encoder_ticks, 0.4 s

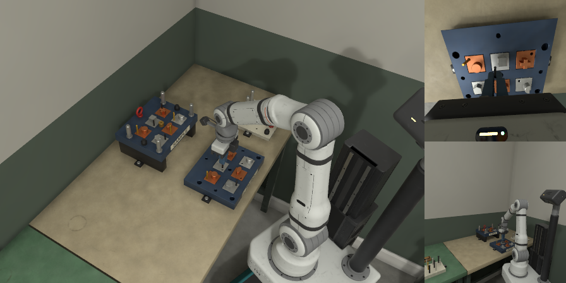R joints 91 5 125 0 50 -23, 55 -381 93, 0 0 -100, -93 -38 0, 5. Torso joints 422. Base. Camera 651 253 1142, -44 -51 -74, -79 61 4
3080,2108,3470,2047,2615,1789,5,422,0,0,2048

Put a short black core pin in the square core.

3080,2113,3474,2047,2605,1789,0,422,0,0,2048
